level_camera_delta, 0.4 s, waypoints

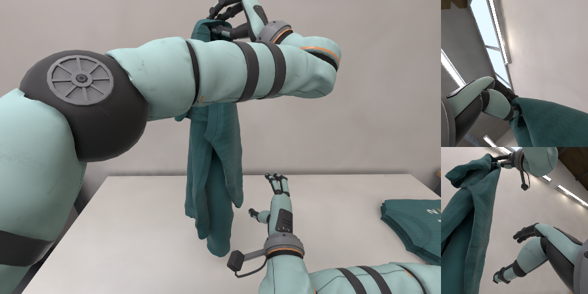R 90 322 353, -25 37 89, 46 -77 45, 74, tips 13 -3 104, 18 82 105, 4 83 105. L -8 -9 459, -84 15 53, 0 96 -27, 1, tips 11 -28 105, 18 -41 105, 3 -42 107. Base. Head 0 28. Camera 1521, 0 49 87, 100 0 0

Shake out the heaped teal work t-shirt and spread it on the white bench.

R464474506502509525477t500510500i500493500m500495500 L500500500500500500499t505466484i497522488m501513492 E500500
